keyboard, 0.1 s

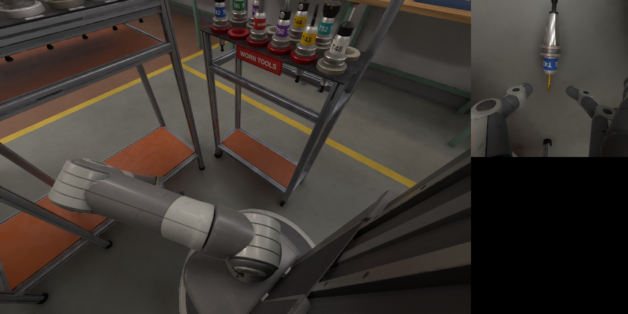R -345 981 397, 0 100 0, 32 0 -95, 61, tips 0 -43 175, 30 124 157, 0 41 178, -30 124 157. Base. Head -40 52. Camera 1130, 0 79 62, 100 0 0

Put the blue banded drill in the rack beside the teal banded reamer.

> d1 f4 i1 l3
